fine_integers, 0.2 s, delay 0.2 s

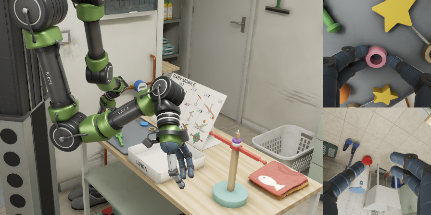R 513 -375 377, 35 -15 -92, 19 98 -9, 38, tips 0 -28 145, 12 27 147, -12 27 146. L 36 629 23, 0 0 -100, -98 18 0, 26, tips 0 22 144, 12 -21 146, -12 -21 146. Base. Camera 549 -1253 964, -11 91 -40, 99 13 3
51323,-37525,37694,2431,27555,-1730,3842,0,-2830,14541,1152,2721,14656,-1151,2724,14650,3593,62919,2293,-20143,24084,1,2555,0,2177,14437,1152,-2062,14619,-1152,-2113,14592,0,0,0

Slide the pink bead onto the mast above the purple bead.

51318,-37516,37693,2433,27555,-1724,3831,0,-2836,14537,1151,2653,14649,-1152,2739,14647,3604,62938,2303,-20143,24082,4,1047,0,1494,14199,1151,-1462,14519,-1152,-1503,14505,15,-5,-4
